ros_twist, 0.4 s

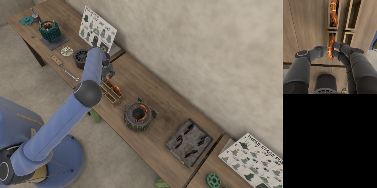R 732 204 125, 1 0 -100, -95 -32 -1, 12, tips 0 -18 177, 15 17 179, -15 16 178. Base. Camera 515 -570 1360, 28 38 -88, 88 -46 8

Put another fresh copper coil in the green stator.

twist: {linear: {x: 0.000, y: 0.000, z: 0.000}, angular: {x: 0.00, y: 0.00, z: 0.00}}
gripper: {position: 0.000}
thumb: {thumb_x: 0.000, thumb_y: 0.037, thumb_z: -0.017}
index: {index_x: 0.000, index_y: -0.027, index_z: -0.012}
middle: {middle_x: 0.000, middle_y: -0.021, middle_z: -0.012}
cmd_vel: {linear: {x: 0.000, y: 0.000}, angular: {z: 0.000}}
